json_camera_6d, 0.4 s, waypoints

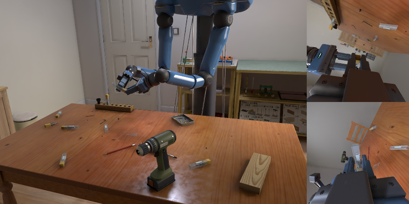R -191 -85 1470, -22 52 -83, -45 70 56, 25. L -140 -62 1464, -83 35 43, -21 52 -83, 16. Base. Camera 1367, -3 -95 -32
{"right": {"position": [-0.191, -0.085, 1.470], "rotation": [-0.865, -0.496, -0.079, -0.450, 0.696, 0.559], "gripper": 0.025}, "left": {"position": [-0.140, -0.062, 1.464], "rotation": [0.513, 0.782, 0.354, -0.215, 0.517, -0.829], "gripper": 0.016}, "base": [0.000, 0.000, 0.000]}

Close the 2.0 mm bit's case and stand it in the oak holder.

{"right": {"position": [-0.190, -0.088, 1.474], "rotation": [-0.863, -0.498, -0.083, -0.454, 0.693, 0.560], "gripper": 0.028}, "left": {"position": [-0.140, -0.062, 1.465], "rotation": [0.515, 0.781, 0.353, -0.214, 0.516, -0.829], "gripper": 0.000}, "base": [0.000, 0.000, 0.000]}
